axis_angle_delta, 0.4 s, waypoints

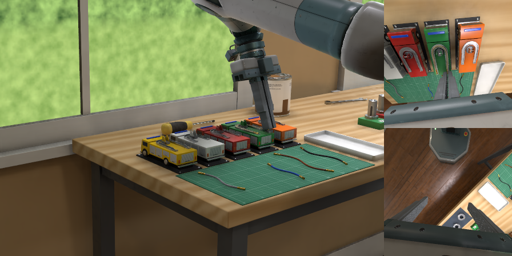R 599 66 1065, 0 0 -100, 0 100 0, 128. L 518 565 883, -18 -31 -93, 86 -50 0, 4. Camera -990 296 1279, 92 28 -26, 30 -95 2

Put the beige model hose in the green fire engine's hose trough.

right rotation: 0.74 -0.66 -0.14 0.1
left position: 0.2 0.0 -0.1; rotation: 0.52 -0.43 -0.74 2.0; gripper: 0.0
